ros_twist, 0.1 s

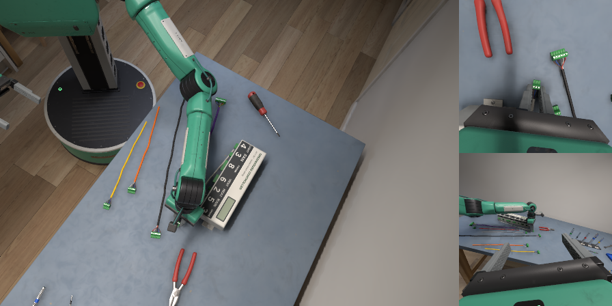R 508 -27 302, 55 80 -23, 81 -44 40, 110. L 783 361 17, 18 -17 -97, -67 -74 1, 15. Camera 1012 362 1182, -35 15 -92, 13 99 11

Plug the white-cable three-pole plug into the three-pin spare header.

right_twist: {linear: {x: 0.000, y: 0.000, z: 0.000}, angular: {x: 0.00, y: 0.00, z: 0.00}}
right_gripper: {position: 0.110}
left_twist: {linear: {x: -0.005, y: -0.006, z: 0.048}, angular: {x: 0.03, y: -0.05, z: 0.26}}
left_gripper: {position: 0.000}
